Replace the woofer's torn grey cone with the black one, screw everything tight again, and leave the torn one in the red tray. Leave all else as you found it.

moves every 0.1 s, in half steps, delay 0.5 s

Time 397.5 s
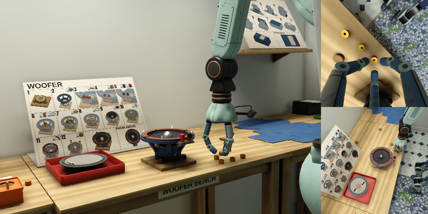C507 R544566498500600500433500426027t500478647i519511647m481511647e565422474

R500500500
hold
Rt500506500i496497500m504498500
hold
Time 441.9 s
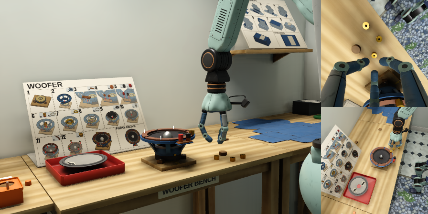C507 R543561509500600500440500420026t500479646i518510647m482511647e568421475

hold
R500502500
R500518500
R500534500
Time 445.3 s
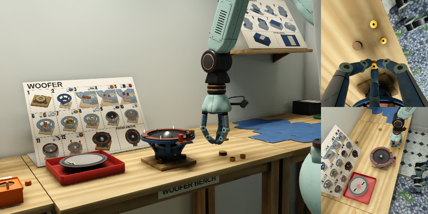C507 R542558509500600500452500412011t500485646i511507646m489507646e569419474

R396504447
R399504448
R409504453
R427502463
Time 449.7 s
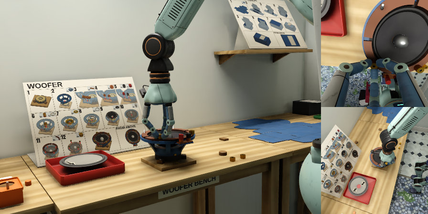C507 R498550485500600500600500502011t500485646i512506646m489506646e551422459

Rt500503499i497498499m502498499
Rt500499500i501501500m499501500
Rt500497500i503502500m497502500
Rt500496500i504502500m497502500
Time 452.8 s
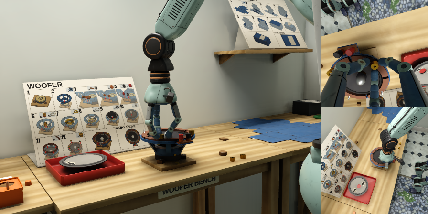C507 R498549485500600500401500512023t500480646i517509647m483509646e551422459

R500500500500396500500
R500500500500398500500
R500500500502398499500
R500500500502396499500
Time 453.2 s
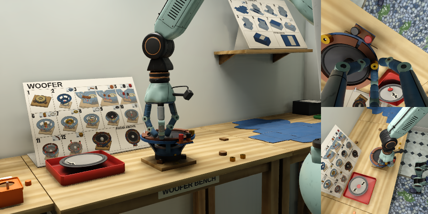C507 R497549485500600500421500439023t500480646i517509647m483509646e551422459

R499500498500396500500
R500500500500396500500
R500500500500404500500
R500498500500442500500
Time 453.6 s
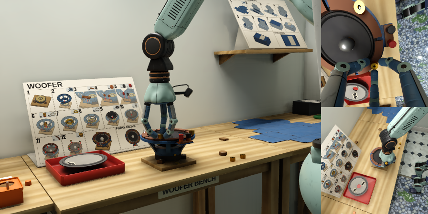C507 R497549485500600499488499401023t500480646i517509647m483509646e551422459

R500500500500480500500
R500500500
hold
Rt500505500i495498500m504498500
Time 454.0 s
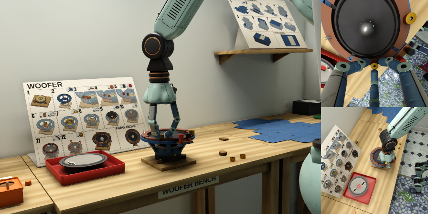C507 R497549485500600500562500422023t500480646i517509647m483509646e551422459

hold
Rt500505500i495498500m504498500
Rt500505500i495497500m504498500
R500500500500508500500t500499500i500499500m504498500
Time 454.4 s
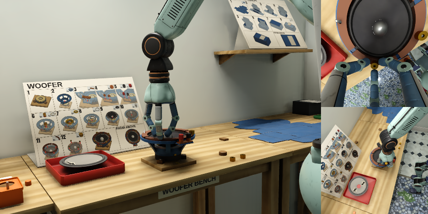C507 R497549485500600500581500441023t500480646i517509647m483509646e551422459

R500500500500544500500t500502499i497498498m502499499
R500502500500582500500t500505497i492496495m506496496
R500502500500600500500t500509496i488494494m509494494
R498500501500602500500t500509496i487495494m510493494
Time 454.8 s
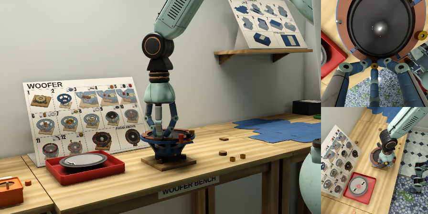C507 R497549485500600500581500441015t500485647i513508647m487508647e551422459

R498500501501602502500
R500500500501604502500m509492494
R500500500498604501500i488495494
R500500500498604501500
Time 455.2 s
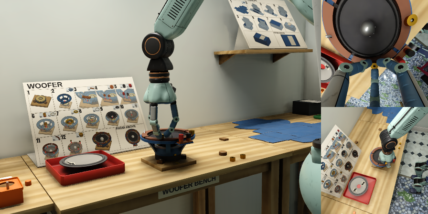C507 R497549485500600500549500413012t500486646i513506647m488508646e551422459

R500500500500602500500
R500500500500604500500
R500500500500604500500
R500500500500604500500
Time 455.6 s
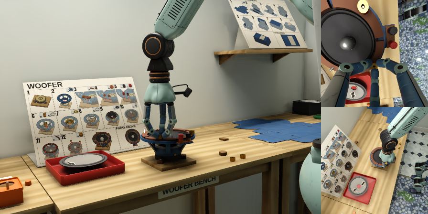C507 R497549485500600500473500404011t500486646i512506647m488507646e551422459

R500500500500602500500
R500500500498604501500
R500500500498604501500
R500500500500602500500
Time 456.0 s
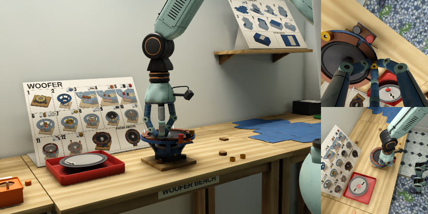C507 R497549485500600500413500451011t500486646i512506646m488507646e551422459

R500500500500604500500
R500500500500604500500
R500500500500604500500
R500500500501602502500
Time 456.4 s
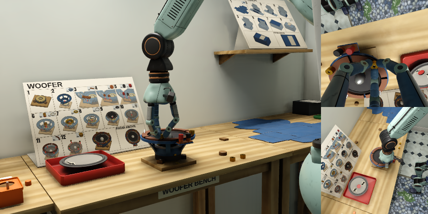C507 R497549485500600500404500527011t500486646i512506646m488507646e551422459

R502500499501602502500i488496494m510491494
R502500499500604500500
R500500500500604500500
R500500500500602500500
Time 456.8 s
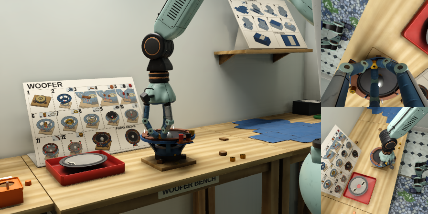C507 R497549485500600500452500588011t500486646i512506646m488507646e551422459

R500500500500604500500
R500500500500602500500
R500500500501602502500
R499500498501604502500
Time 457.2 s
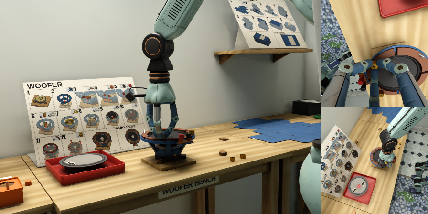C507 R497549485500600500528500596011t500486646i511507646m488507646e551422459

R499500498500604500500
R499500498500596500500
R500500500500560500500
hold
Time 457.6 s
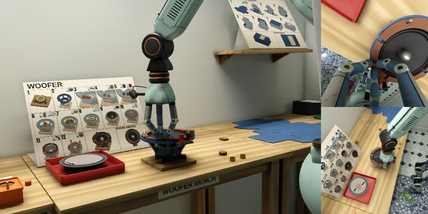C507 R497549485500600500587500548011t500486646i511507646m487507646e551422459

Rt500506497i492496495m509493494
R497500499t500505498i493497497m507494496
Rt500504499i495497498m506496497
Rt500501499i498499499m502498499
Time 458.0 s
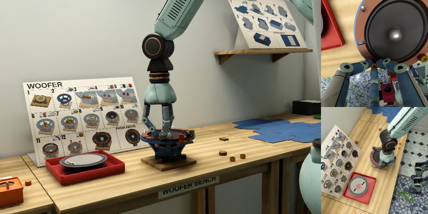C507 R498549485500600500598500479011t500486646i511507646m488507646e551422459

Rt500499500i500500499m499500500
Rt500497500i502501500m497501500
R500500500t500496500i503502500m496501500
hold
Rm498501500
Rt500499500i502501500
R500500500500494500500t500499500m500501500
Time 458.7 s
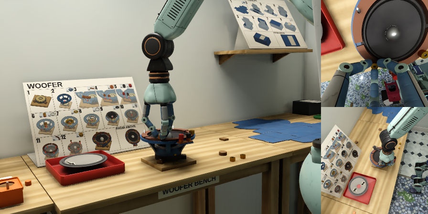C507 R497549485500600500597500475014t500485646i513508647m486508647e551422459

R500500500500458500500i501500500
R500500500500418500500
R500500500500398500500
R500500500500396500500
R500500500500396500500
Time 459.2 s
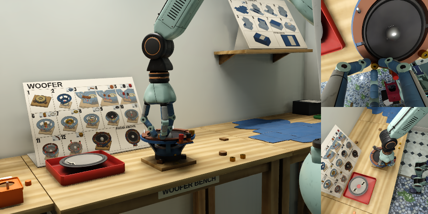C507 R497549485500600500597500475021t500482646i515510647m483509647e551422459

R500500500500398500500
R500500500500396500500
R500500500500398500500
R500500500500398500500
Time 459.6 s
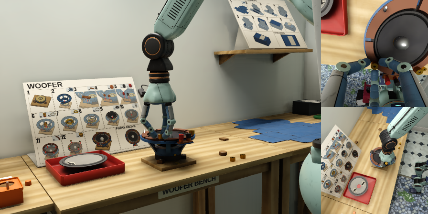C507 R497549485500600500597500526022t500481646i516510647m483509647e551422459

R500500500500398500500
R500500500500398500500
R500500500501398497500
R500500500501398497500
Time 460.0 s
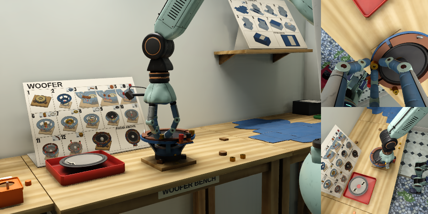C507 R497549485500600500549500587022t500481646i516510647m483509647e551422459

R500500500500396500500
R500500500500398500500
R500500500500398500500
R500500500500396500500
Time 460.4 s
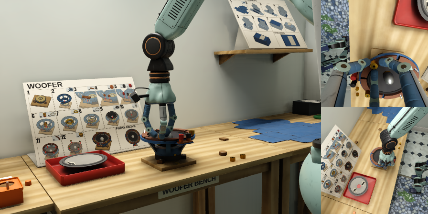C507 R497549485499600500473500596022t500481646i516510647m483509647e551422459

R500500500500396500500
R500500500500396500500
R500500500502396499500
R500500500502398499500
